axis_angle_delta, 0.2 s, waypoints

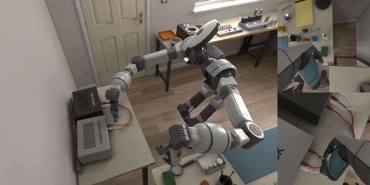R 870 82 65, 6 71 -71, -14 -69 -71, 0, tips 24 45 132, 27 69 135, 9 56 78. L 708 577 331, 34 -61 -72, 41 -59 70, 16, tips 24 -33 133, 25 -84 135, 8 -54 93. Base. Camera 944 1005 1277, -20 -68 -70, -95 32 -4

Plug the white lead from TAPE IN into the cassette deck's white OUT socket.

right position: 2.4 -0.1 0.1; rotation: 0.06 -0.89 -0.45 1.1; thumb: 0.3 1.9 -1.1; index: 0.5 -2.0 -1.4; middle: 0.0 0.0 0.0
left position: 0.0 0.0 0.1; rotation: -0.86 -0.47 -0.21 0.1; gripper: 1.6; thumb: 0.0 0.0 0.0; index: 0.0 -0.1 0.0; middle: 0.0 0.0 0.0
base: 0.0 0.0 0.0
